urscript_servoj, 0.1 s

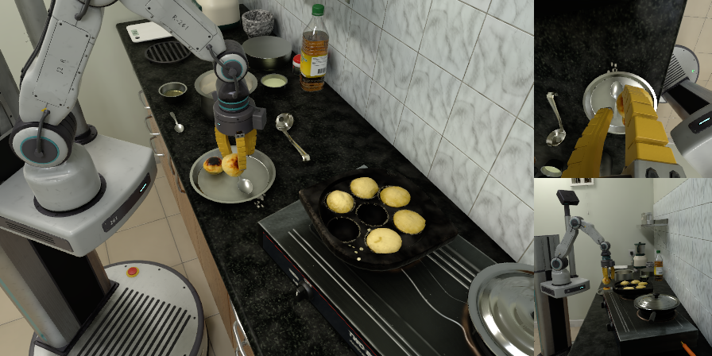R joints -33 25 114 39 58, 383 207 133, 3 2 -100, -42 -90 -3, 34. Torso joints 482. Camera 707 -460 758, -26 68 -68, 93 36 1
servoj([-0.5680, 0.4297, 1.9849, 0.6865, 1.0071])
rq_move(168)
set_torso([0.482])

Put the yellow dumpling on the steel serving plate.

servoj([-0.6419, 0.4775, 2.0637, 0.5822, 1.0198])
rq_move(174)
